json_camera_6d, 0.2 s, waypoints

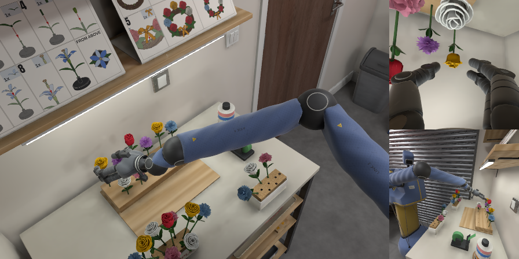R -323 128 1222, -77 7 64, -47 62 -63, 63, tips 0 -43 177, 15 42 178, -15 42 178. Base. Camera 1156, -6 -69 -72
{"arm": {"position": [-0.323, 0.128, 1.222], "rotation": [0.437, 0.783, 0.443, -0.472, 0.619, -0.628], "gripper": 0.063, "thumb": [0.000, -0.043, 0.177], "index": [0.015, 0.042, 0.178], "middle": [-0.015, 0.042, 0.178]}, "base": [0.000, 0.000, 0.000]}

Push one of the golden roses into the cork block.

{"arm": {"position": [-0.331, 0.128, 1.227], "rotation": [0.437, 0.783, 0.444, -0.471, 0.619, -0.628], "gripper": 0.063, "thumb": [0.000, -0.044, 0.177], "index": [0.015, 0.042, 0.178], "middle": [-0.015, 0.042, 0.178]}, "base": [0.000, 0.000, 0.000]}
